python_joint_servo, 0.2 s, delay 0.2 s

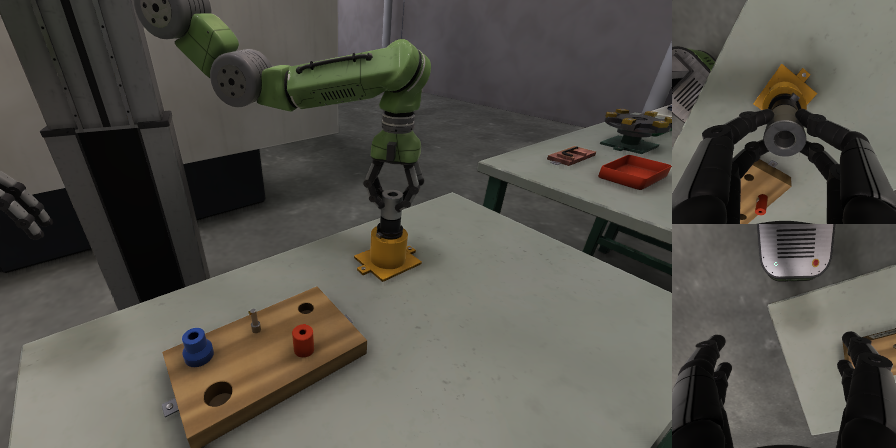R joints -21 -41 78 71 52 -137 -17, 381 -79 239, 0 0 -100, 0 100 0, 126, tips 18 -74 147, 18 74 147, -18 74 147, -18 -74 147. L joints 57 8 26 67 45 -126 -141, 330 578 157, 0 0 -100, 62 78 -1, 22, tips 20 19 145, 18 -19 146, -18 -17 145, -18 19 146. Torso joints 827. Base. Camera 933 268 497, -82 26 -51, 30 95 -1
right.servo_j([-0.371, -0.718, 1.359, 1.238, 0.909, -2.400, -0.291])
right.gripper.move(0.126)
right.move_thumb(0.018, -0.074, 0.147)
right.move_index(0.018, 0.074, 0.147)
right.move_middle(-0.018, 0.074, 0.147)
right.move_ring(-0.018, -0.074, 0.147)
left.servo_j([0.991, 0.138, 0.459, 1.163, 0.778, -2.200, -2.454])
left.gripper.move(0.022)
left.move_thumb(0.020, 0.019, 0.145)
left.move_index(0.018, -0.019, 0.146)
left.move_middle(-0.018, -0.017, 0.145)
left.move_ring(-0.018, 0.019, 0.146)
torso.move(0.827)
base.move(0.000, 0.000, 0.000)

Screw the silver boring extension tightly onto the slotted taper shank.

right.servo_j([-0.371, -0.719, 1.358, 1.239, 0.909, -2.398, -0.292])
left.servo_j([0.993, 0.150, 0.425, 1.202, 0.795, -2.222, -2.951])
left.gripper.move(0.007)
left.move_thumb(0.019, 0.007, 0.140)
left.move_index(0.018, 0.002, 0.137)
left.move_middle(-0.018, 0.002, 0.137)
left.move_ring(-0.017, -0.002, 0.137)
